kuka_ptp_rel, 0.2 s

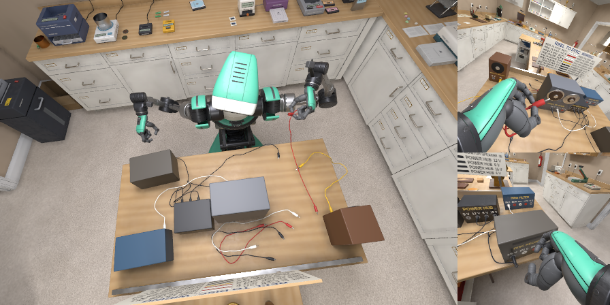R joints 144 136 -60 128 108 -101 40, 251 -462 155, 28 40 -87, 82 -57 0, 14, tips 17 27 106, 18 67 108, 6 43 74, -10 40 66, -21 39 60. L joints 141 81 -45 119 115 -91 94, 356 216 368, 25 -78 -57, -95 -32 2, 0, tips 18 -36 106, 18 -57 109, 7 -45 62, -10 -43 56, -22 -42 51. Torso joints 100. Base. Camera 845 -70 1110, -43 0 -90, 11 99 -5

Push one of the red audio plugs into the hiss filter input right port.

R: GRIP(14.2)
L: GRIP(0.0)
L: SET_thumb({thumb_x -1.0, thumb_y 6.6, thumb_z 5.5})
L: SET_index({index_x -2.2, index_y -6.4, index_z 5.5})
L: SET_middle({middle_x 0.0, middle_y -0.5, middle_z -1.0})
L: SET_little({little_x -0.4, little_y -1.0, little_z -1.0})
